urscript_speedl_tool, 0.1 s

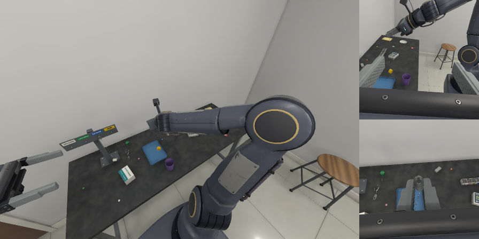R -127 425 490, -37 59 72, 85 -9 51, 14. L -355 327 167, 83 15 54, 55 -5 -83, 110. Base. Camera 780, 0 65 76, 100 0 0

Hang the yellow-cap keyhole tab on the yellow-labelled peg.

speedl(in_tool([0.012, -0.267, 0.011, 0.25, 0.17, 0.07]), a=5) # right
rq_move(255) # right
speedl(in_tool([0.000, 0.000, 0.000, 0.00, 0.00, 0.00]), a=5) # left
rq_move(0) # left
set_base([0.000, 0.000, 0.00])
